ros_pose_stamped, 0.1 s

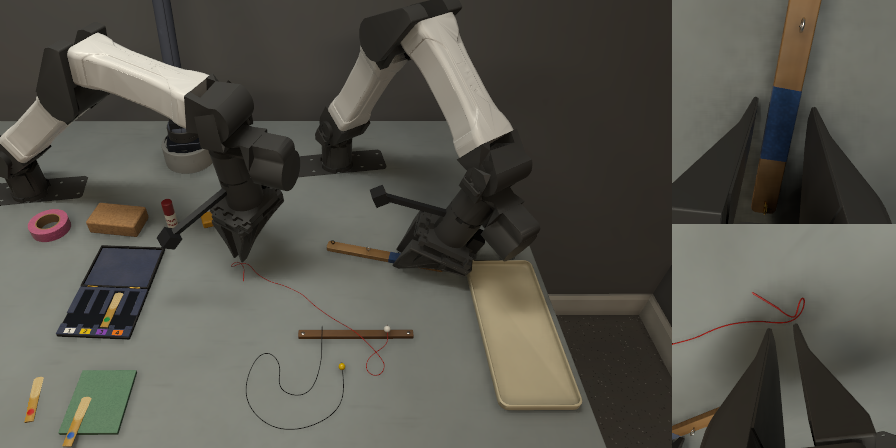R 329 98 40, -8 11 -99, -71 -70 -2, 14. L 348 363 14, -15 -32 -94, -92 39 1, 35. Camera 932 160 656, -72 11 -68, 16 99 0
right_pose: {position: {x: 0.3286, y: 0.0979, z: 0.0404}, orientation: {x: -0.921, y: 0.384, z: 0.056, w: 0.034}}
right_gripper: {position: 0.0142}
left_pose: {position: {x: 0.3478, y: 0.3630, z: 0.0139}, orientation: {x: 0.543, y: -0.821, z: 0.092, w: 0.152}}
left_gripper: {position: 0.0348}

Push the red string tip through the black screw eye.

right_pose: {position: {x: 0.3302, y: 0.0984, z: 0.0379}, orientation: {x: -0.972, y: 0.228, z: 0.058, w: 0.018}}
left_pose: {position: {x: 0.3478, y: 0.3630, z: 0.0140}, orientation: {x: 0.543, y: -0.821, z: 0.092, w: 0.151}}
left_gripper: {position: 0.0350}
